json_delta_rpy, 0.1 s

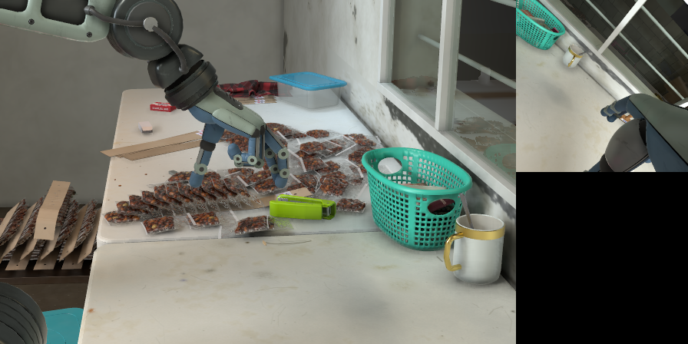R 560 34 241, 0 0 -100, 100 0 0, 81, tips 13 -11 103, 20 89 104, 5 90 105, -9 33 59, -18 33 53. Camera 475 -950 562, 11 95 -30, 99 -11 0

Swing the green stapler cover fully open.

{"arm": {"position": {"x": 0.5, "y": 0.4, "z": -0.3}, "thumb": {"thumb_x": 0.1, "thumb_y": 2.8, "thumb_z": 0.4}, "index": {"index_x": -0.1, "index_y": -4.6, "index_z": 0.5}, "middle": {"middle_x": 0.4, "middle_y": -3.0, "middle_z": 0.0}, "ring": {"ring_x": 0.0, "ring_y": 0.0, "ring_z": -1.6}, "little": {"little_x": -0.3, "little_y": -0.4, "little_z": -1.1}}}
